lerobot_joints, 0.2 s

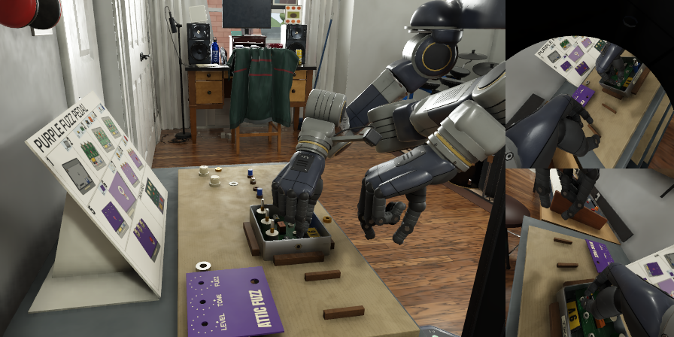R joints 15 46 -65 96 37 -73 11, 468 70 58, 4 5 -100, 64 76 6, 0, tips 15 37 125, 16 55 126, 7 44 67, -10 41 59, -22 41 53. L joints -43 68 82 128 -35 -115 -89, 396 226 131, 2 -1 -100, -91 41 -3, 12, tips 15 -28 125, 15 -66 126, 6 -44 74, -10 -40 66, -21 -39 60. Torso joints 486. Base. Camera 669 680 405, -17 -93 -34, -99 17 1
{"right_j1.pos": 14.9, "right_j2.pos": 46.1, "right_j3.pos": -64.6, "right_j4.pos": 96.0, "right_j5.pos": 37.0, "right_j6.pos": -72.6, "right_j7.pos": 11.0, "right_grip.pos": 0, "right_thumb_x.pos": 15.5, "right_thumb_y.pos": 36.7, "right_thumb_z.pos": 124.7, "right_index_x.pos": 16.0, "right_index_y.pos": 55.3, "right_index_z.pos": 126.2, "right_middle_x.pos": 6.7, "right_middle_y.pos": 43.9, "right_middle_z.pos": 66.7, "right_ring_x.pos": -10.3, "right_ring_y.pos": 41.4, "right_ring_z.pos": 59.0, "right_little_x.pos": -21.6, "right_little_y.pos": 41.0, "right_little_z.pos": 53.3, "left_j1.pos": -42.6, "left_j2.pos": 67.7, "left_j3.pos": 81.7, "left_j4.pos": 128.2, "left_j5.pos": -35.2, "left_j6.pos": -115.4, "left_j7.pos": -89.5, "left_grip.pos": 13, "left_thumb_x.pos": 15.1, "left_thumb_y.pos": -27.6, "left_thumb_z.pos": 124.6, "left_index_x.pos": 15.1, "left_index_y.pos": -65.7, "left_index_z.pos": 125.8, "left_middle_x.pos": 6.2, "left_middle_y.pos": -43.9, "left_middle_z.pos": 74.0, "left_ring_x.pos": -10.0, "left_ring_y.pos": -40.1, "left_ring_z.pos": 66.0, "left_little_x.pos": -21.4, "left_little_y.pos": -38.8, "left_little_z.pos": 59.5, "t1.pos": 485.9, "forward.pos": 0.0, "left.pos": 0.0, "turn_left.pos": 0.0}

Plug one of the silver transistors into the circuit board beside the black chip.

{"right_j1.pos": 14.9, "right_j2.pos": 46.0, "right_j3.pos": -64.9, "right_j4.pos": 95.6, "right_j5.pos": 37.0, "right_j6.pos": -72.3, "right_j7.pos": 10.3, "right_grip.pos": 0, "right_thumb_x.pos": 16.3, "right_thumb_y.pos": 43.8, "right_thumb_z.pos": 122.6, "right_index_x.pos": 17.0, "right_index_y.pos": 47.7, "right_index_z.pos": 123.9, "right_middle_x.pos": 6.7, "right_middle_y.pos": 43.9, "right_middle_z.pos": 67.1, "right_ring_x.pos": -10.6, "right_ring_y.pos": 41.7, "right_ring_z.pos": 58.7, "right_little_x.pos": -21.1, "right_little_y.pos": 41.0, "right_little_z.pos": 53.3, "left_j1.pos": -42.6, "left_j2.pos": 67.7, "left_j3.pos": 81.7, "left_j4.pos": 128.2, "left_j5.pos": -35.2, "left_j6.pos": -115.4, "left_j7.pos": -89.5, "left_grip.pos": 13, "left_thumb_x.pos": 15.0, "left_thumb_y.pos": -27.4, "left_thumb_z.pos": 124.5, "left_index_x.pos": 14.9, "left_index_y.pos": -65.7, "left_index_z.pos": 125.8, "left_middle_x.pos": 6.1, "left_middle_y.pos": -43.9, "left_middle_z.pos": 73.8, "left_ring_x.pos": -10.1, "left_ring_y.pos": -40.1, "left_ring_z.pos": 65.9, "left_little_x.pos": -20.6, "left_little_y.pos": -38.9, "left_little_z.pos": 59.4, "t1.pos": 485.9, "forward.pos": -0.1, "left.pos": 0.0, "turn_left.pos": 0.0}
